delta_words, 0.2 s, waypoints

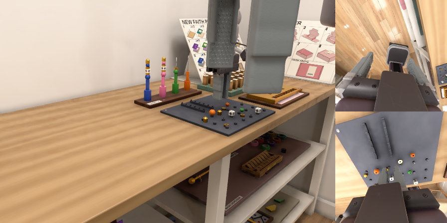R 166 247 866, 0 100 0, 72 0 69, 20. L 66 49 273, 0 100 0, -15 0 99, 94. Base. Camera 303, 1 33 94, 100 -3 0

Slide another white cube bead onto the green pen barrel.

R right 22 down 11 near 31 cw 2 L right 0 tipaway 0 B500500500
